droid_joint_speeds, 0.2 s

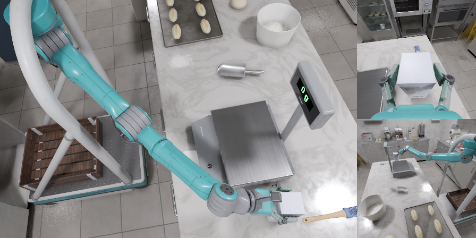R joints 52 69 32 50 -55 124, 1016 -688 1073, 90 -14 -41, -15 -99 0, 78. Camera 737 -788 1930, -2 48 -88, 98 -15 -10

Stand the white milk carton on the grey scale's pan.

[0.00, 0.02, -0.05, 0.02, 0.02, -0.03, 0.20]
